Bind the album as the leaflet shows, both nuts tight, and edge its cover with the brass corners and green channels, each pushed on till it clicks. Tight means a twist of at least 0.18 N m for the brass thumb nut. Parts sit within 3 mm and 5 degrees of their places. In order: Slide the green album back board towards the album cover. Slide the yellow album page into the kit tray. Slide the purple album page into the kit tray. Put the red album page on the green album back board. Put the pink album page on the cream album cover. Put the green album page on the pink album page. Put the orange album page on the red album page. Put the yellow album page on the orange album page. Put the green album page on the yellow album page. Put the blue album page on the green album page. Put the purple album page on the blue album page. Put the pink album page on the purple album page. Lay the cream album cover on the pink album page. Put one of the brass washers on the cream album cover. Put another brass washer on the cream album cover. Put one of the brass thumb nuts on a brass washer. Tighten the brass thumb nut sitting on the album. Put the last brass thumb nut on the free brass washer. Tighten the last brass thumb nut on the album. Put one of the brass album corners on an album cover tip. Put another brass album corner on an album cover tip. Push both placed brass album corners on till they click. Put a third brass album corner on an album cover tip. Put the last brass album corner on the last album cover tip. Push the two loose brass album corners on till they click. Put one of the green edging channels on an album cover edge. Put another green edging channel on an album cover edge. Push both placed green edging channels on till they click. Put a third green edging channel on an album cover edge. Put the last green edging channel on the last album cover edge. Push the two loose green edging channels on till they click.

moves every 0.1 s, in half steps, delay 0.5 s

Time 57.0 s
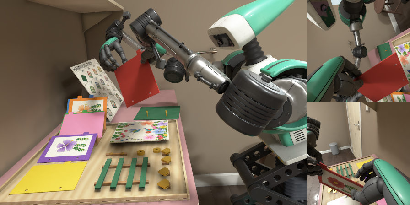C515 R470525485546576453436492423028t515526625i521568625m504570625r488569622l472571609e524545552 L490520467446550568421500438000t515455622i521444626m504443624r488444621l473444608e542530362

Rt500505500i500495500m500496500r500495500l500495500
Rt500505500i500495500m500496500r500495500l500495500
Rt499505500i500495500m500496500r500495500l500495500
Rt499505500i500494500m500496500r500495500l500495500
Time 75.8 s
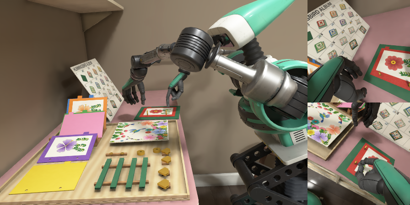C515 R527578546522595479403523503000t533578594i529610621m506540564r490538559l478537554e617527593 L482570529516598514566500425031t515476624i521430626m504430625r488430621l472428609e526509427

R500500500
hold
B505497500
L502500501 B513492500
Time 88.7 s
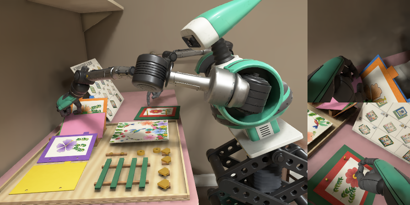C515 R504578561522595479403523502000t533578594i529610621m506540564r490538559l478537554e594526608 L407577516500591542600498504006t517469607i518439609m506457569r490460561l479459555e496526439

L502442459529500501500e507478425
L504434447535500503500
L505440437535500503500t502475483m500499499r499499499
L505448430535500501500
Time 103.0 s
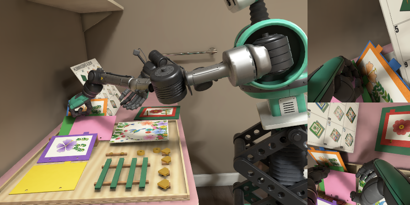C515 R464561506426548453500570571036t515521625i521572625m504572625r488573621l472575609e556556563 L420579513499594534600502497000t518456604i519444606m506456573r490460565l479461559e509534438

Lt500496498l501500497
Lm500500497r500500497
Lt501497499m500500498r500500498l500500498
Lt501502500i500498500m500500499r500500499l500499500
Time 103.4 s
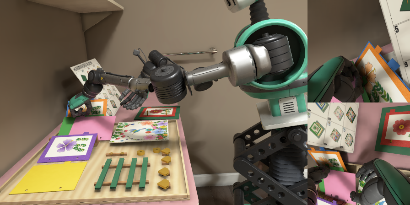C515 R464561506426548453500570571036t515521625i521572625m504572625r488573621l472575609e556556563 L420579513499594534600502497000t517458607i519446608m506456574r490460566l479461560e509534438

Lt500511502i499491500m500500502r500500502l500500502
Lt499516500i498487500m500501503l500500503
Lt499516501i498488500m500500502l500500502
Li499493500m500500502r500500502l500500501
Lt500504500
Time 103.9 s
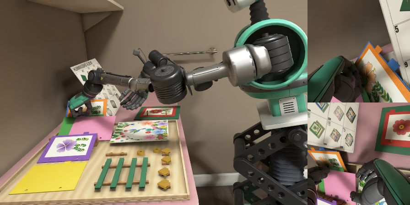C515 R464561506426548453500570571036t515521625i521572625m504572625r488573621l472575609e556556563 L420579513499594534600502497000t517457606i519446608m507456571r490460563l479461556e509534438

Lt500501499
hold
hold
L502472488e495486482
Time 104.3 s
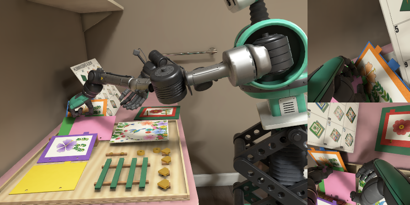C515 R464561506426548453500570571036t515521625i521572625m504572625r488573621l472575609e556556563 L420579513499594534600502497015t517474608i517432608m507457573r490460565l479461559e509534438

L502446473e492478464
L501438458e494478454
L502450453
L502470467
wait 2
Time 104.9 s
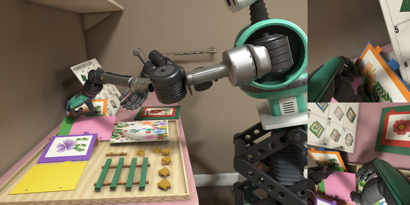C515 R464562506426548453500570571036t515521625i521572625m504572625r488573621l472575609e556556563 L420576512499594534600503497016t517475607i517431608m507457574r490460566l479461559e509532434

hold
L498526527496500499500
L499552550494500498500
L500558548
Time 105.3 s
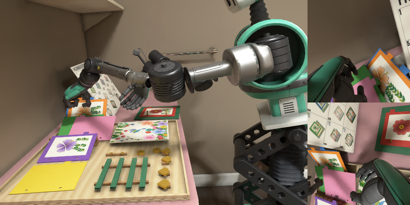C515 R464561506426548453500570571036t515521625i521572625m504572625r488573621l472575609e555556563 L420567504499594534600503497016t517475607i517431608m507457574r490460566l479461559e508530427

L499546529497498501500
L500532513
L500520506
L501510503
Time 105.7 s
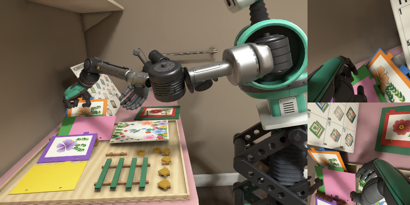C515 R464561506425548453500570571036t515521625i521572625m504572625r488573621l472575609e555556563 L420569506499594533600502497016t517475607i517431608m507457574r490460566l479461559e508530430

hold
hold
Lt501497500i501503500
Lt501495500i501505500
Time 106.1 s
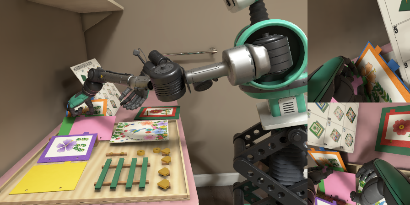C515 R464561506426548453500570571036t515521625i521572625m504572625r488573621l472575609e555556563 L420580513499595531600502497016t517475607i517431608m507457574r490460566l479461559e509534439

hold
Li500505500
Li500505500
Lt500499500
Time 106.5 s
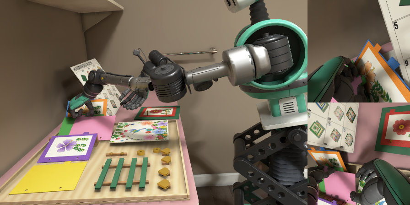C515 R464561506426548453500570571036t515521625i521572625m504572625r488573621l472575609e555556563 L420581513499595531600502497015t517475606i517431608m507457574r490460566l479461559e509534439

Lt500498500i501505500
Lt500498499i501503499
Lt501488494i502511493m500500497r500500497l500500498
Lt502480489i504518488l501500497
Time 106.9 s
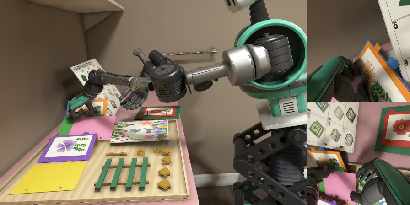C515 R464561506425548453500570571036t515521625i521572625m504572625r488573621l472575609e555556563 L421581513499595531600502497008t518470606i518438607m507457574r490460566l479461559e509534439

Lt502478487i504521486m500500497r500500497
Lt502476486i505523485m500500497r500500497l501499497
Lm500500497r500500497
Lm500500497r500500497l500500498
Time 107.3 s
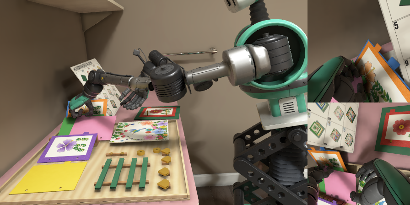C515 R464561506426548453500570571036t515521625i521572625m504572625r488573621l472575609e555556563 L420581513499595531600502497007t518470607i518439608m507457574r490460566l479461559e509534439

Lm500500497r500500497l500500498
L500500500502500501500
R494502498 L499488496511502499500m500500497r500499497l500499498
R489504494499500497500 L499474489521502498500
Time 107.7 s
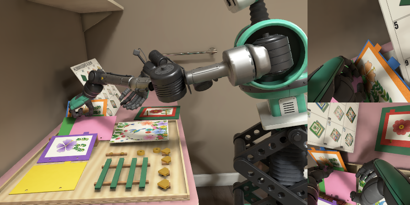C515 R464561506425548453500570571036t515521625i521572625m504572625r488573621l472575609e555556563 L421581513499595531600502497006t518469607i518439608m507457570r490460561l479460555e509534439

R488504492 L499462483529500501500t503476484m500500497
R490504493 L500460479532500499500m500499498r499499499l500499499
R490506493501498498500 L501460475534500500500
R490506493 L501464475534500498500e507512445
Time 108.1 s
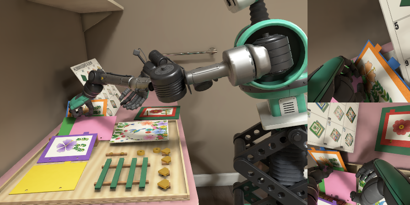C515 R464562506426548453500570571036t515521625i521572625m504572625r488573621l472575609e555556562 L421580513500594534600501497006t518469608i518439609m507457566r490460558l479460553e509534438

R489506494 L500466473534500498500m500499499r500498499
R489504494500498500500 L500468473532502499500
R493502496 L501478484521500500500
hold
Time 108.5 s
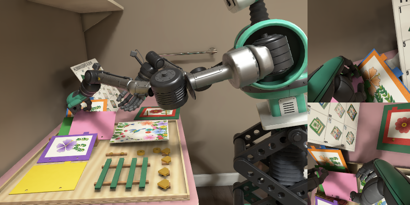C515 R461563504427549453501571571036t515521625i521572625m504572625r488573621l472575609e554555560 L420572510500584554600502497007t519470608i518440608m507456563r490459557l478459551e510537426

hold
hold
hold
L501500498
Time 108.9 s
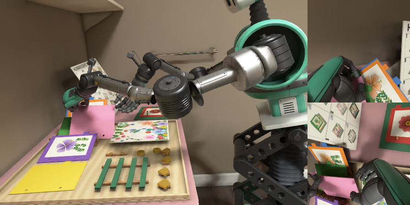C515 R459564503427549452500570571036t515521625i521572625m504572625r488573621l472575609e553555559 L420566506501572570600501497007t519470608i518440608m507455563r490457556l478458551e511539419

hold
L503500499t501475482
hold
hold
hold
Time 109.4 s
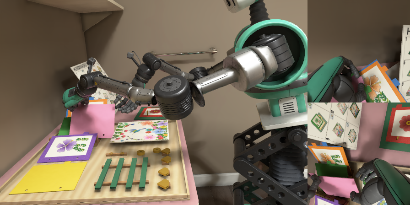C515 R459564503427549452500570571036t515521625i521572625m504572625r488573621l472575609e553555559 L420565506500570571600501498007t519470608i518440608m507455562r490457556l478458551e511540418

R485510502498490506500t500506500i500495500m500495500r500495500l500496500
R470522501496480511500
R463528491t500506500i500495500m500495500r500495500l500495500
R462524480499494504500t500505500i500495500m500495500r500495500l500495500
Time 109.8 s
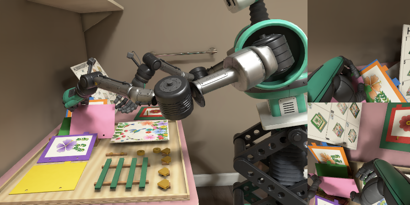C515 R459564503427549452500570571036t515521625i521572625m504572625r488573621l472575609e553555559 L420565506501571571600501498007t519469608i518440608m507455562r490457556l478458551e512540417

R475514480t500505500i500495500m500495500r500495500l500495500
Rt500505500i500495500m500495500r500495500l500495500
Rt500504500i500495500m500495500r500495500l500495500
Rt500505500i500495500m500495500r500495500l500494500
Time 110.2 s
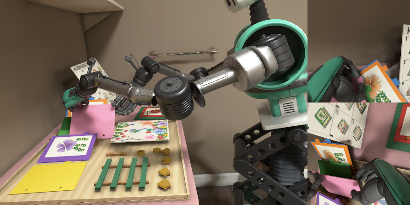C515 R454568502430545445491571570026t515526625i521567625m504568625r488569621l472571609e554556559 L420565506501571571600501498007t519469609i518440608m507455562r490457556l478458551e512540417

Rt500505500i500495500m500495500r500495500l500494500
Rt500505500i500495500m500494500r500495500l500494500 L500500500
Rt500505500i500495500m500494500r500495500l500494500
Rt500505500i500494500m500494500r500495500l500494500
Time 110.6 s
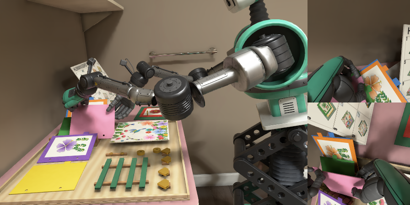C515 R451570500430544444490571569014t515532625i521561625m504562626r488562622l472565609e553556556 L420565505500571571600501498007t519469609i518440608m507455562r490457556l478458551e512540417

Rt499505500i500495500r500495500
Rt500509497i500496498m500498498r500494500l501495500
Rt503525489i499488494m500494496r500495500
Rt506538477i498481489m501490493r501494497
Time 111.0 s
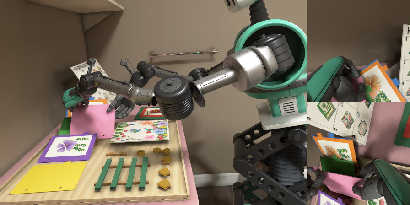C515 R451570500430544444490571569002t516538625i521555626m504555626r488556622l472557610e553556556 L420565506501571571600501498007t519469609i518440608m507455562r490457556l478458551e511540417

Rt506540475i498479489m501489494r502492496
Ri498478489m501488494l500498500
Rr501493497
Rt505539477 Lt500475481i504521486
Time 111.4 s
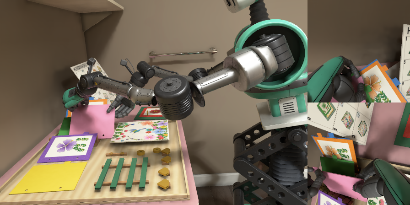C515 R451570500430544444490571569000t515540625i521552625m504553625r487552623l472551610e553556556 L420565506501571571600501498007t519469609i518440608m507455562r490457556l478458551e511540417

L501498498t500479488i503517490
L500494494t500493496i501506497
L501488490t500501500i500499500
R501496503t506539476r502492496 L502476482t500502500
R501490504e498490506 L501466475t500502500i500497500
R500480506e496488507 L501458471500502500500t499506499i499493500m500501505r500501502l500501503
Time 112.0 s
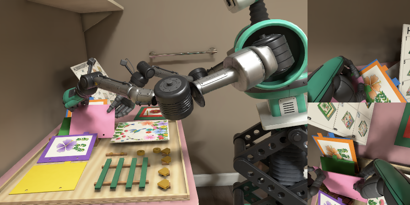C515 R451570500430544444489571570000t515541624i520552625m506552625r487552622l473549610e553556556 L420565506501571571600501498007t519469609i519440608m507455562r490457556l478458551e511540417

R501472509i499476487r500497499e496488507 L503452471t498506498i498491499m500501506r500502506
R501454511e491482508 L501450469m500500506r500501504l501502506
R501438511 L501450471m500500506r500503504
R502456507 L502470482m500501505r500502504l500500503
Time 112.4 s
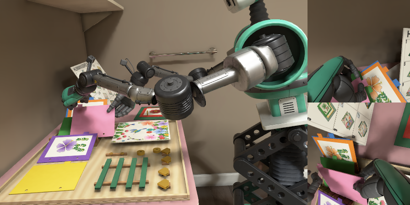C515 R451569500430544444490571570000t516542624i520553626m506551625r488548621l473549610e553555557 L420561502500571571600501498009t519471609i519439608m507455562r490457556l478458551e512539415

L502488494m500501504l500500502
Ll500500502
Lr500499502
Lm500500501
